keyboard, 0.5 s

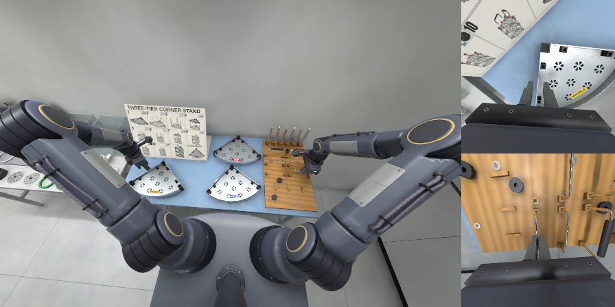R 372 709 358, 0 100 0, 8 0 100, 3. L -438 704 384, 0 100 0, 65 0 -76, 20. Base. Camera 785, 0 84 55, 100 0 0

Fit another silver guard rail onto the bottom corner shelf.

R> a77 r55 s3 e9 x3
